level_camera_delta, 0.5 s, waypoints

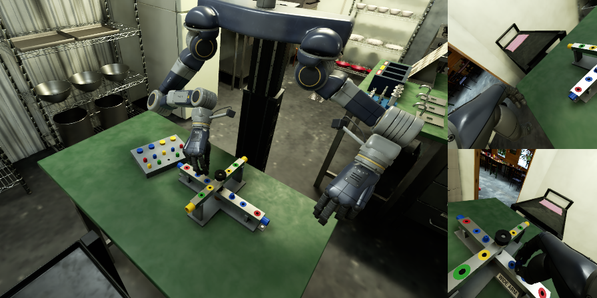R -28 581 582, 20 96 -18, -36 -10 -93, 5, tips 15 34 124, 24 54 126, 6 55 126, -10 43 56, -22 41 51. L 277 469 349, -1 100 0, 75 1 66, 37, tips 15 -21 125, 23 -72 125, 6 -73 125, -10 -40 66, -21 -39 60. Base. Camera 1527, 4 64 77, 100 -6 0

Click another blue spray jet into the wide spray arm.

R505513496499506499495t501515495i498492497m500491496r500499500l501499501 L500500500499501499500t500501500i500500500m500500500r500500500l500500500 B500500500
